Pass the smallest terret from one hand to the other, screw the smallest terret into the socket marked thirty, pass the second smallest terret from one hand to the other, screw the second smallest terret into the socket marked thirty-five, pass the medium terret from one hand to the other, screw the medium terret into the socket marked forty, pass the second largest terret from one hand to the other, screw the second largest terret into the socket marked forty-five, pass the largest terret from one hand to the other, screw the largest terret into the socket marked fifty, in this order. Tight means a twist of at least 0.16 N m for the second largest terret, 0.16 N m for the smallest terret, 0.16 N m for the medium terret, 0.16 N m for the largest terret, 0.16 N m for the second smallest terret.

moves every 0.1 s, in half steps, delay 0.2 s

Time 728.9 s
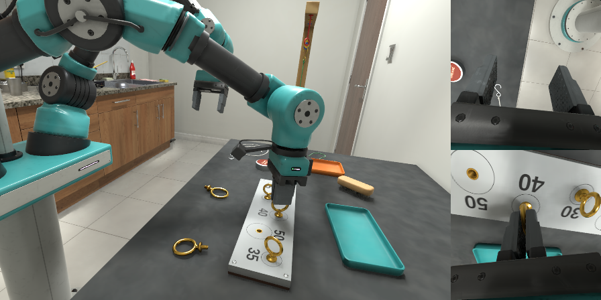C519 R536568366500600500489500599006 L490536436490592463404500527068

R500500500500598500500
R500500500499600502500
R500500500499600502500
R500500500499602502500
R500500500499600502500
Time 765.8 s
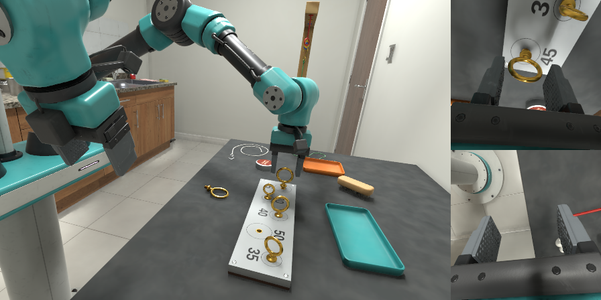C519 R460536330510592537596500473073 L545567399500600500401500513051

L500500500500422500460
L500502500500460500460
L500502500500486500460
hold
hold
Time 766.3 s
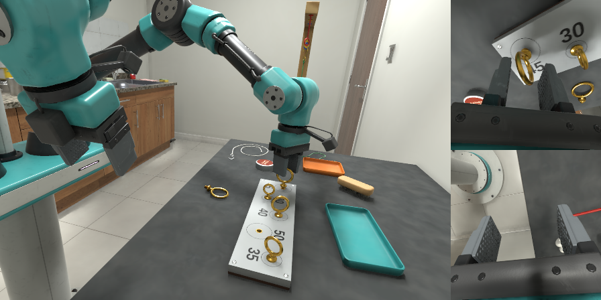C519 R460536330511592537596500473073 L545567399499600500420499440032

hold
hold
hold
L498500499500546500500
L498500499500590500500
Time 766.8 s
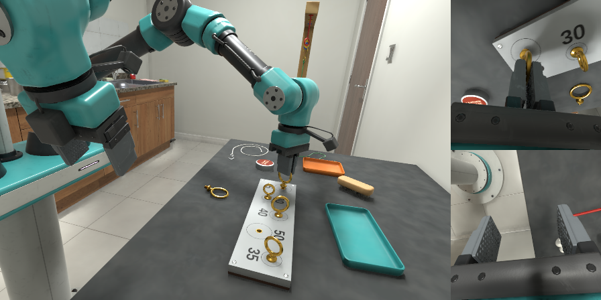C519 R460536330510592537596500473073 L545567399500600500421499439006

L498500499500604500500
L498500499500604500500
L498500499500606500500
L498500499500606500500
L498500499500608500500
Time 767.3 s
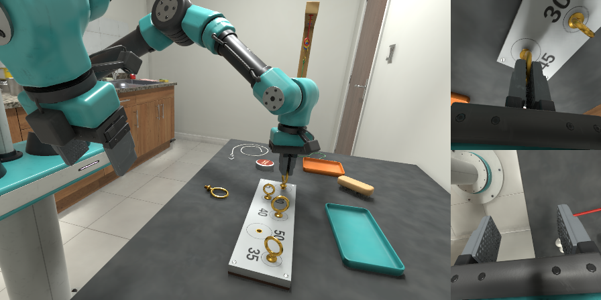C519 R460536330510592537596500473073 L545567399500600500400500507006

L500500500500606500500
L501500498500606500500
L501500498500606500500
L501500498500606500500
L500500500500604500500
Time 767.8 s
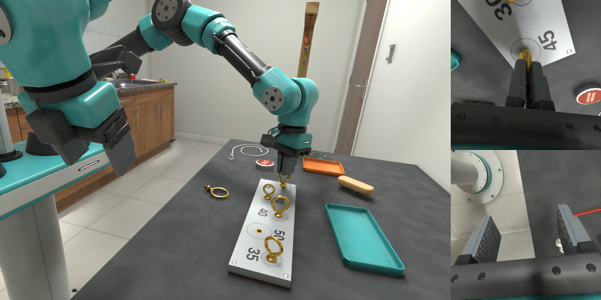C519 R460536330510592537596500473073 L545567399500600500452500587006

L501500498500604500500
L501500498500604500500
L499500497500606500500
L499500497500606500500
L499500497500604500500
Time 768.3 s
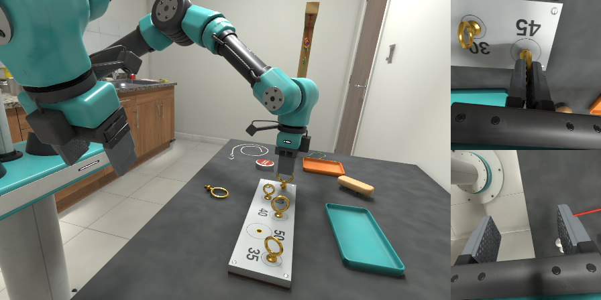C519 R460536330510592537596500473073 L545567399500600500547500588006

L499500497500604500500
L499500497500604500500
L499500497500606500500
L499500497500604500500
L499500497500606500500
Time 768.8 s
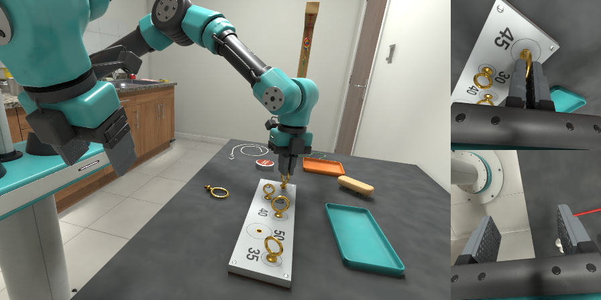C519 R460536330510592537596500473073 L545567399500600500600500508006

L499500497500604500500
L499500497500606500500
L499500497500604500500
L499498497500606500500
L499498497500604500500
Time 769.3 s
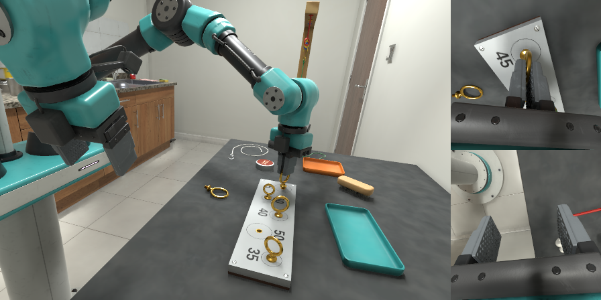C519 R460536330510592537596500473073 L545567399500600500561500421006

L499498497500604500500
L499498497500604500522
L499498497500578500500
L500500500500540500500
L499500502498512499500
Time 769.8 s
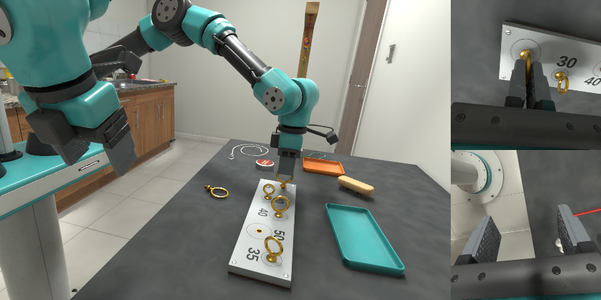C519 R460536330510592537596500473073 L545567399500600500466500406011

hold
L500500500500500500500
hold
L500500500500500500523
L500500500500472500500
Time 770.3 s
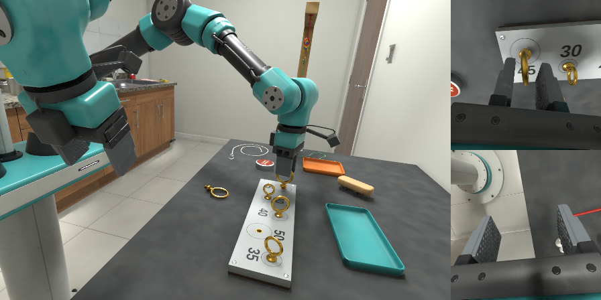C519 R460536330510592537596500473073 L545567399500600499449499414028

L500500500500428500500
L500500500500402500500
L500500500500398500500
L500500500500398500500
L500500500500394500500
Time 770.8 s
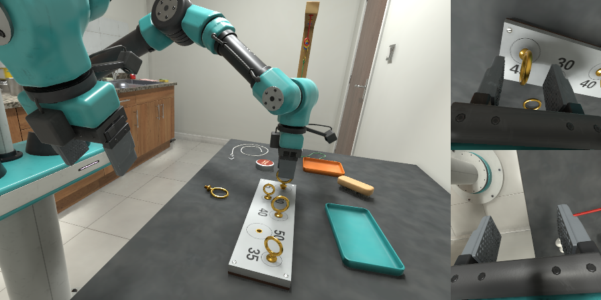C519 R460536330510592537596500473073 L545567399500600499492499400051

L500500500500396500500
L500500500499394502500
L500500500499396502500
L500500500500396500500
L500500500500396500500
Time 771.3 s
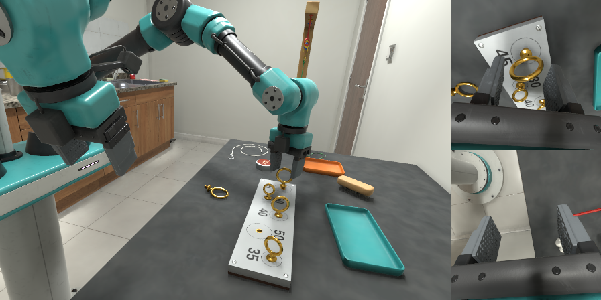C519 R460536330511592537596500473073 L545567398500600499580500439051

L500500500500398500500
L500500500500396500500
L500500500500396500500
L500500500500398500500
L500500500500396500500
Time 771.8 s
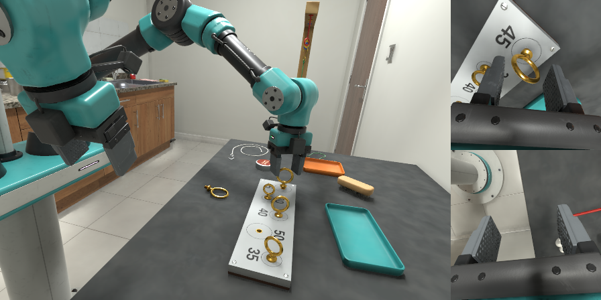C519 R460536330510592537596500473073 L545567398500600499594500534051

L500500500499394502500
L500500500499396502500
L500500500500396500500
L500500500500398500500
L500500500500396500500
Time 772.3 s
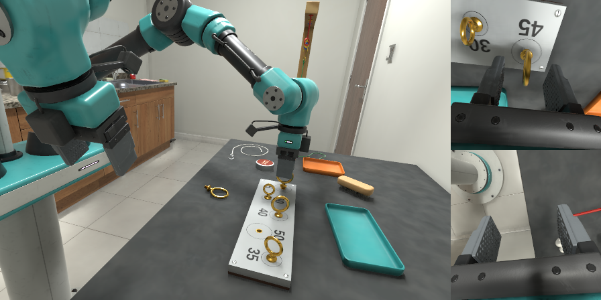C519 R460536330510592537596500473073 L545567399499600499522501597051

L500500500500396500500
L500500500500396500500
L500500500500398500500
L500500500500396500500
L500500500500396500500
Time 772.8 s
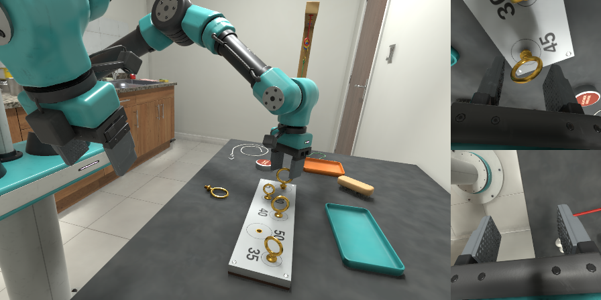C519 R460536330510592537596500473073 L545567398500600500431500572051

L500500500500396500500
L500500500500396500500
L500500500500396500500
L500500500500406500460
L500502500500444500460
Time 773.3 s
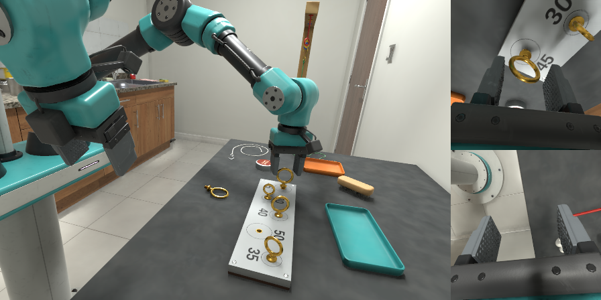C519 R460536330510592537596500473073 L545567398500600500402500482051

L500502500500478500460
L500502500500494500460
hold
hold
hold
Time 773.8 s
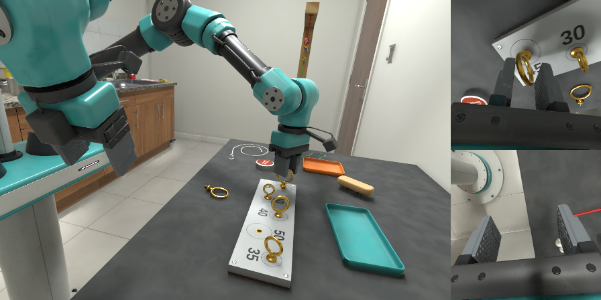C519 R460536330510592537596500473073 L545567399500600500421500439024

hold
hold
L498500499500546500500
L498500499500590500500
L498500499500604500500
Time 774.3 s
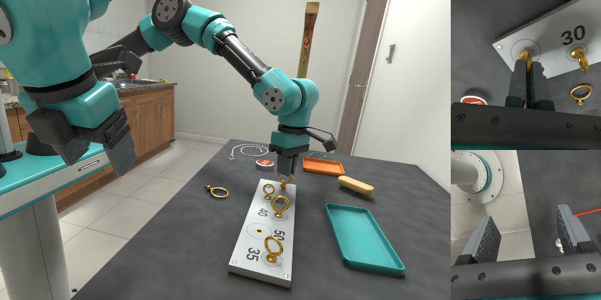C519 R460536330510592537596500473073 L545567399500600500421500439006

L498500499500606500500
L498500499500606500500
L498500499500606500500
L500500500500606500500
L500500500500606500500
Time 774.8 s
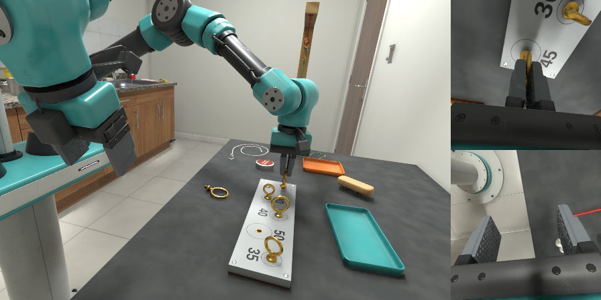C519 R460536330510592537596500473073 L545567399500600500404500527006

L500500500500606500500
L500500500500604500500
L501500498500604500500
L501500498500606500500
L501500498500604500500
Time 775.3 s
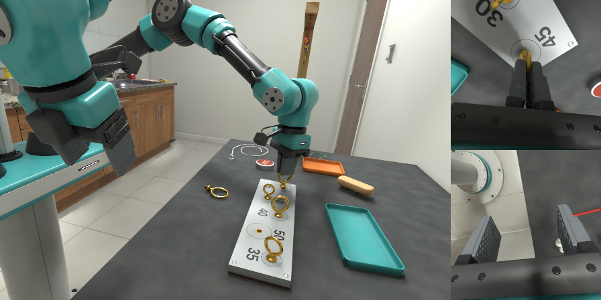C519 R460536330510592537596500473073 L545567399500600500470500595006

L501498498500602500500
L501498498500604500500
L501498498500604500500
L501498498500604500500
L499498497500606500500
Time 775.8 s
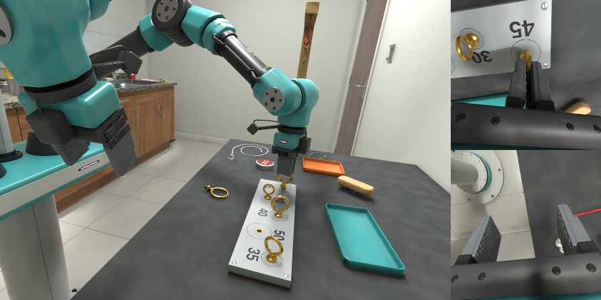C519 R460536330510592537596500473073 L545567399500600500564500577006

L499498497498604499500
L499498497500604500500
L499498497500604500500
L499498497500602500500
L499498497500604500500
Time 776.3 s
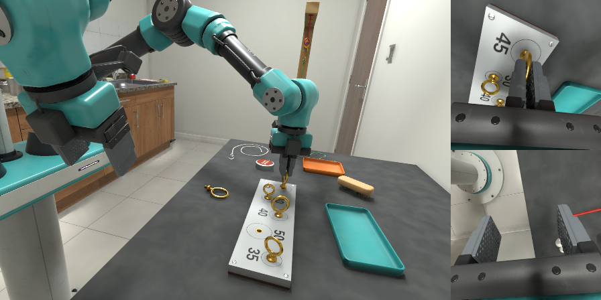C519 R460536330510592537596500473073 L545568399500600500599500487006

L499498497500606500500
L499498497500606500500
L499498497500604500500
L499498497500604500500
L499498497500604500500
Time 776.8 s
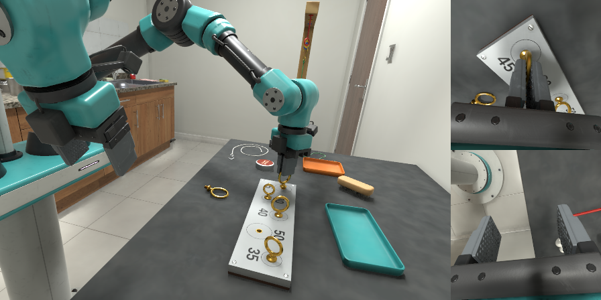C519 R460536330510592537596500473073 L545568399500600500543500410006

L499498497500602500522
L498498499500578500500
L498498499500540500500
L500500500500514500500
hold
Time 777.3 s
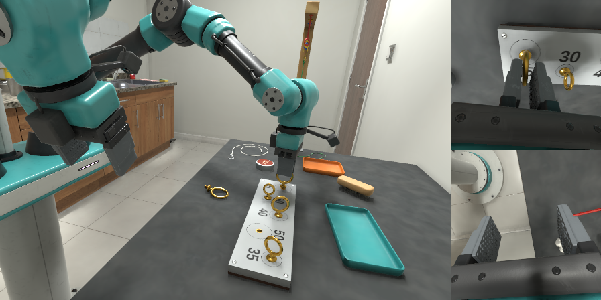C519 R460536329511592537596500473073 L545567398500600500455500411018

L500500500
hold
L500500500500500500523
L500500500500472500500
L500500500500430500500
L500500500500404500500
L500500500500396500500
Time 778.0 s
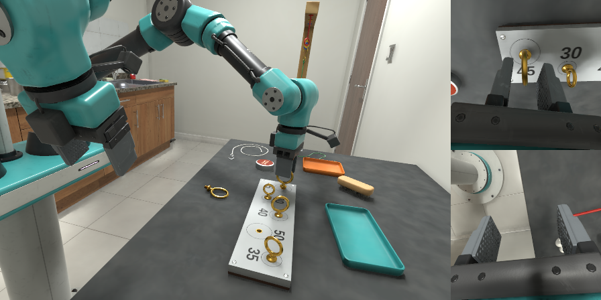C519 R460536330510592537596500473073 L545567398500600500457500410037

L500500500500396500500
L500500500500398500500
L500500500500396500500
L500500500500396500500
L500500500500398500500
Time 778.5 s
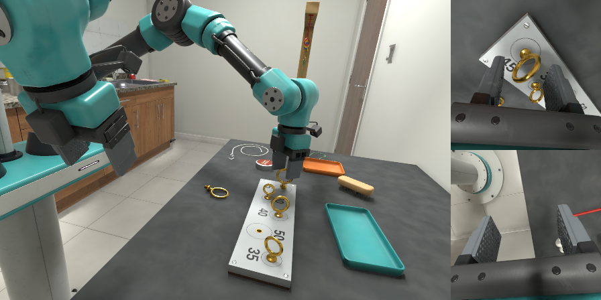C519 R460536330511592537596500473073 L545567398500600500549500413051

L500500500500396500500
L500500500500396500500
L500500500500396500500
L500500500500396500500
L500500500500396500500
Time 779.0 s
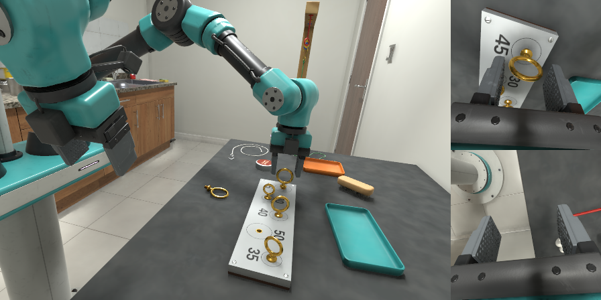C519 R460536330511592537596500473073 L545567398500600500600500494051

L500500500500396500500
L500500500500396500500
L500500500500396500500
L500500500498398499500
L500500500498396499500
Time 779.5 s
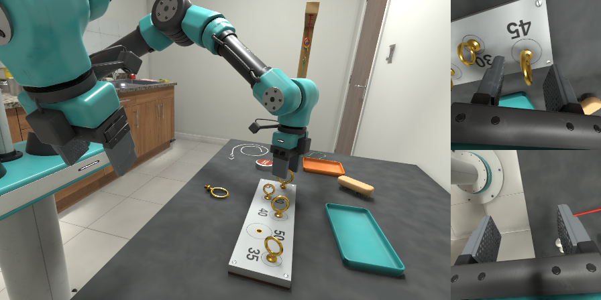C519 R460536330510592537596500473073 L545567398500600500558500581051

L500500500500396500500
L500500500500396500500
L500500500500398500500
L500500500499396502500
L500500500499396502500
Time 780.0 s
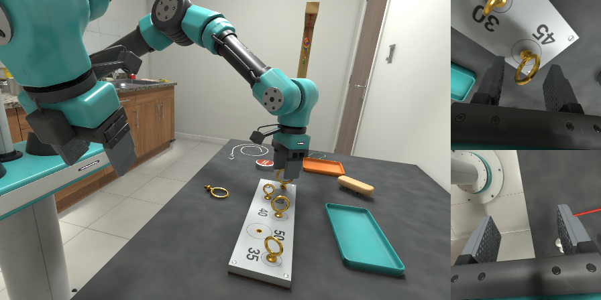C519 R460536330510592537596500473073 L545567398500600500464500593051

L500500500500396500500
L500500500500394500500
L500500500500394500500
L500500500500398500500
L500500500500396500500
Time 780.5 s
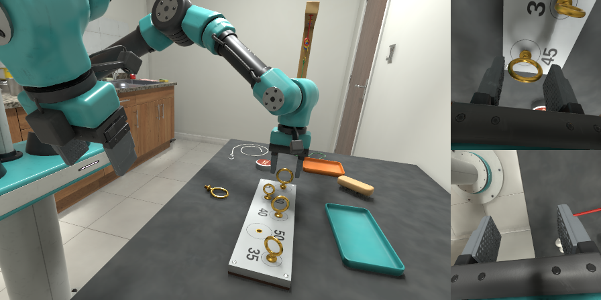C519 R460536330511592537596500473073 L545567398500600499402500520051

L500500500500408500460
L500502500500444500460
L500502500500478500460
L500502500500494500460
hold
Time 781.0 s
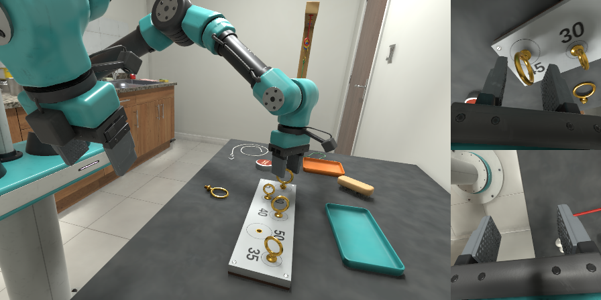C519 R460536330511592537596500473073 L545567398500600499419499441040

hold
hold
hold
hold
L498500499500546500500
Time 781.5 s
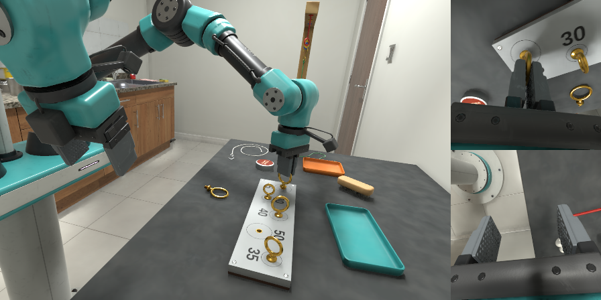C519 R460536330510592537596500473073 L545568398500600499421500439006

L498500499500590500500
L498500499500604500500
L498500499500604500500
L498500499500606500500
L500500500500604500500
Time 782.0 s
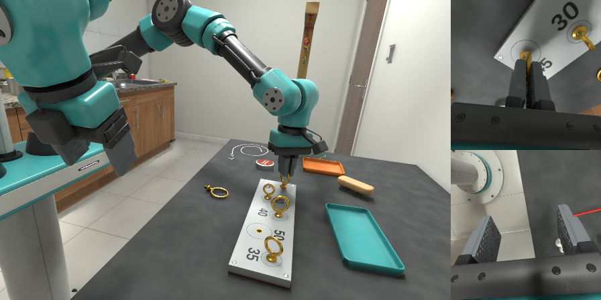C519 R460536330510592537596500473073 L545568398500600499401500486006

L500500500500604500500
L500500500500604500500
L500500500501606498500
L500500500501604498500
L500500500500604500500
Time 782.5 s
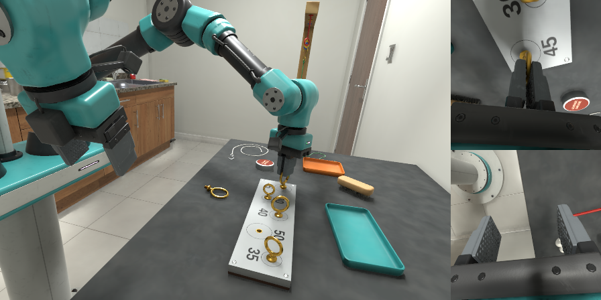C519 R460536330510592537596500473073 L545568399499600499436500577006

L501500498500604500500
L501500498501604498500
L501500498498604499500
L501500498498606499500
L501500498499604497500
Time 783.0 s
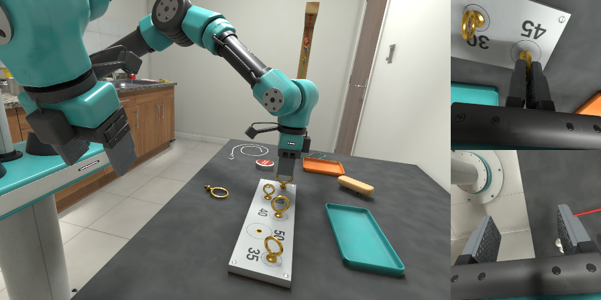C519 R460536330510592537596500473073 L545568399499600500529500596006

L501498498498604499500
L501498496498606499500
L499498496498606499500
L499498496498604499500
L499498496498604499500
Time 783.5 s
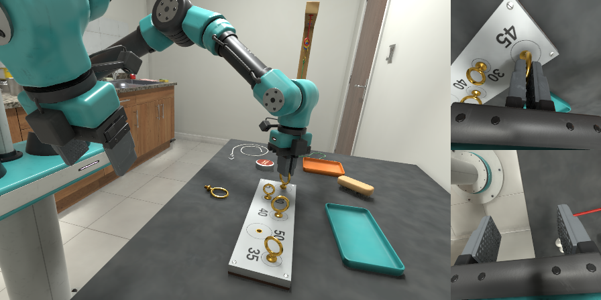C519 R460536330511592537596500473073 L545568399499600500596501527006

L499498497498604499500
L499498497498606499500
L497498497500604500500
L497498497500604500500
L497498497500604500500
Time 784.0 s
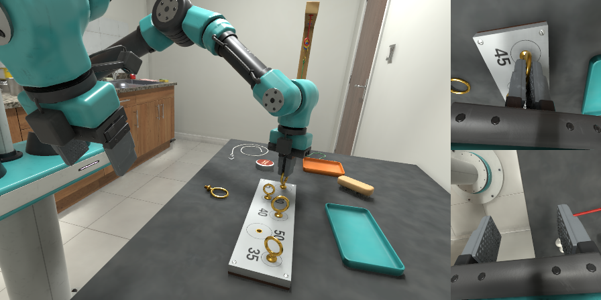C519 R460536330510592537596500473073 L545568399500600500575500434006

L497498497500606500500
L497498497500604500500
L496498499500602500522
L496498499500580500500
L498498499500540500500
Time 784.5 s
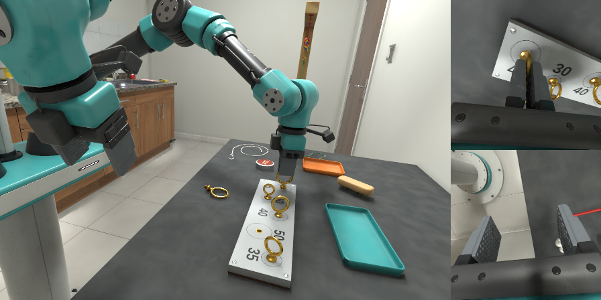C519 R460536330510592537596500473073 L545568399500600500486500401006

L500500500500514500500
hold
hold
L500500500499456502523
L500500500499412502500
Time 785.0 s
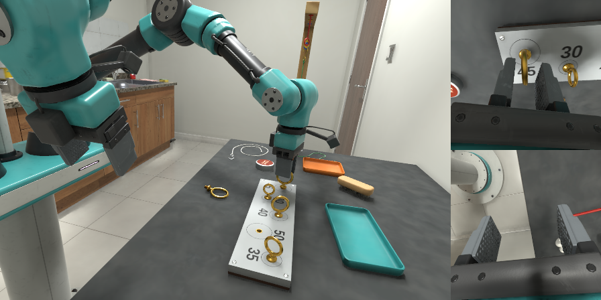C519 R460536330510592537596500473073 L545568398500600500449500414028

L500500500500398500500
L500500500500394500500
L500500500500396500500
L500500500500396500500
L500500500500394500500
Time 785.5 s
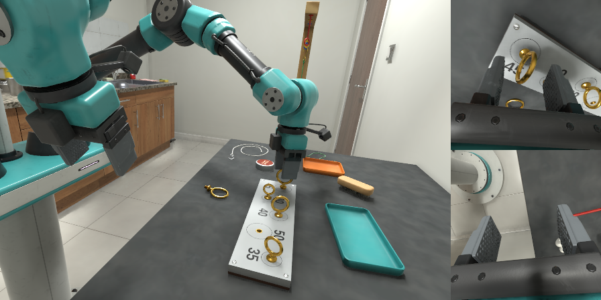C519 R460536330510592537596500473073 L545568398500600499519499402051

L500500500500396500500
L500500500500396500500
L500500500500396500500
L500500500500396500500
L500500500499396502500
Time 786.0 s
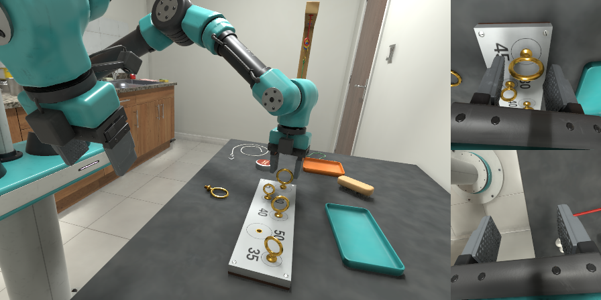C519 R460536330511592537596500473073 L545568398500600499593500463051

L500500500499396502500
L500502500500394500500
L500500500500396500500
L500500500500398500500
L500500500500398500500
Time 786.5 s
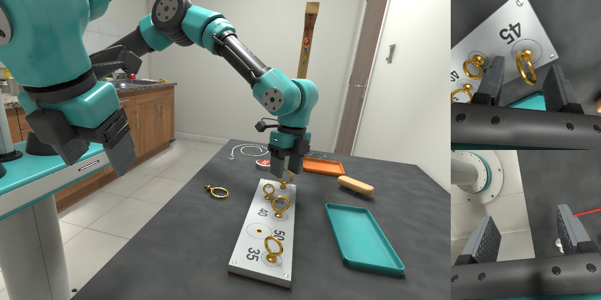C519 R460536330511592537596500473073 L545568398500600499581500559051

L500500500500396500500
L500500500500394500500
L500500500500396500500
L500500500500396500500
L500500500500394500500
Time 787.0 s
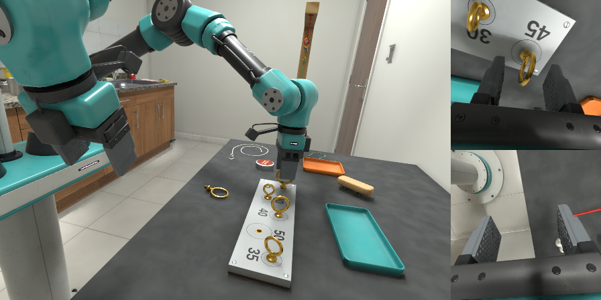C519 R460536330510592537596500473073 L545568398500600500496500600051

L500500500500396500500
L500500500498396499500
L500500500498396499500
L500500500500396500500
L500500500499396502500
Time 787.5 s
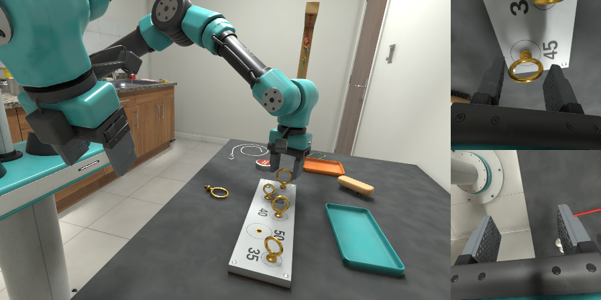C519 R460536330510592537596500473073 L545568398500600500414500550051

L500500500500396500500
L500500500500396500460
L500500500500422500460
L502502501500460500460
L500502500500486500461
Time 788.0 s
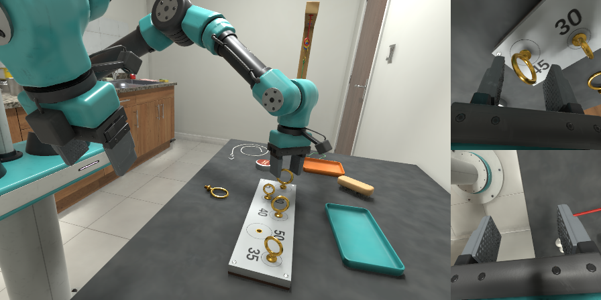C519 R460536330511592537596500473073 L545568398500600500411500455048

hold
hold
hold
hold
hold
